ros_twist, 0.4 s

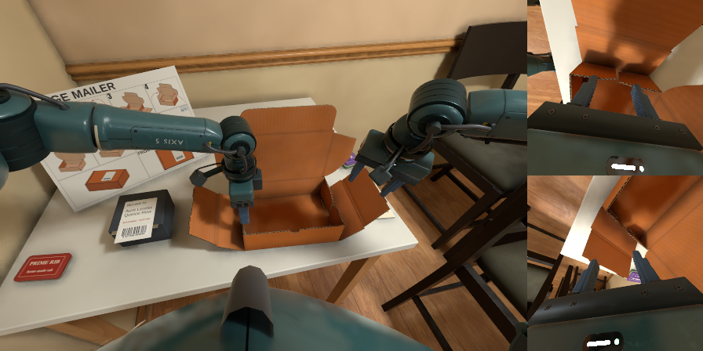R 423 -247 170, 24 2 -97, 52 84 14, 61. L 441 27 79, 1 0 -100, 100 5 1, 61. Base. Head -3 46. Camera 108 -4 527, 70 -4 -71, -5 -100 0

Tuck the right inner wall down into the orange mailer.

right_twist: {linear: {x: 0.090, y: -0.195, z: -0.011}, angular: {x: -0.27, y: -0.11, z: 0.97}}
right_gripper: {position: 0.066}
left_twist: {linear: {x: 0.000, y: 0.000, z: 0.000}, angular: {x: 0.00, y: 0.00, z: 0.00}}
left_gripper: {position: 0.062}
cmd_vel: {linear: {x: 0.000, y: 0.000}, angular: {z: 0.000}}
head: {pan: 0.00, tilt: 0.00}
